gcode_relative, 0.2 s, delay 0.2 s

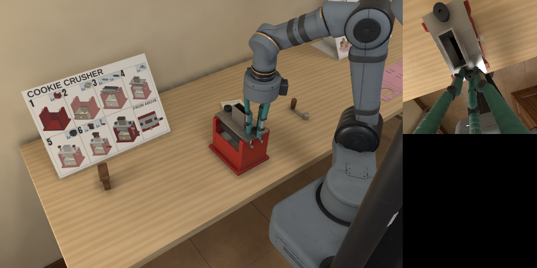R 399 11 162, 1 0 -100, 37 -93 1, 26. Base. Camera -187 591 872, 62 -40 -67, -55 -83 -1

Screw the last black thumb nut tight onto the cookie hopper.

G91 G1 X0.0 Y0.0 Z0.0 A0.0 B0.0 C0.0 S41.1
